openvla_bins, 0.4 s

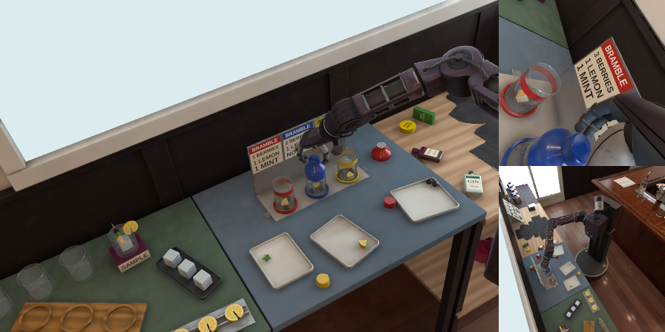R 176 -18 1291, 21 63 75, -91 -16 39, 42, tips 13 12 104, 20 67 105, 5 67 105, -8 34 54, -18 33 48. Base. Camera 966, -14 -75 -64

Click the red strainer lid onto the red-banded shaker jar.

127 121 122 128 128 128 118 128 132 128 128 127 128 128 126 128 128 128 128 129 128 129 128 128 128
